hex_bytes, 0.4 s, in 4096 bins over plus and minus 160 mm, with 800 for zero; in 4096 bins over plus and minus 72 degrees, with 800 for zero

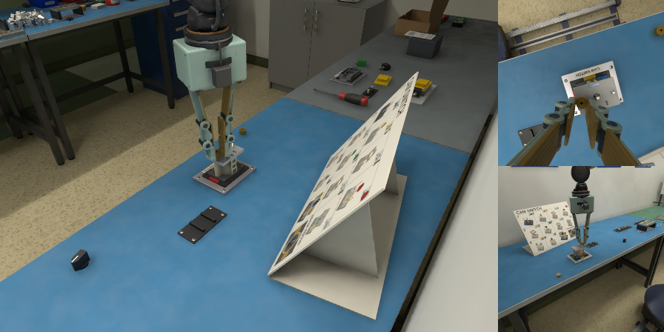R -75 448 683, 1 100 0, 88 -1 47, 20. Base. Camera 553, 0 59 81, 100 1 0

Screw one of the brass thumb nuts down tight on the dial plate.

8147CD802800802BECEA4800800800
